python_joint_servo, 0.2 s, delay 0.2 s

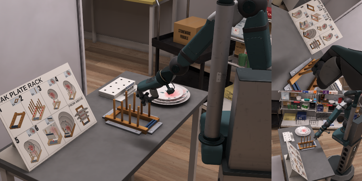R joints -70 6 138 -9 -15, 205 428 156, 19 8 -98, 13 98 11, 0, tips 21 45 80, 17 49 125, 6 44 74. Torso joints 599. Base. Camera -1222 312 939, 89 10 -45, 11 -99 0
arm.servo_j([-1.230, 0.113, 2.401, -0.148, -0.256])
arm.gripper.move(0.000)
arm.move_thumb(0.021, 0.045, 0.080)
arm.move_index(0.017, 0.049, 0.125)
arm.move_middle(0.006, 0.044, 0.074)
torso.move(0.599)
base.move(0.000, 0.000, 0.000)

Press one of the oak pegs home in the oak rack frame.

arm.servo_j([-1.182, 0.177, 2.392, -0.302, -0.060])
arm.move_index(0.017, 0.048, 0.125)
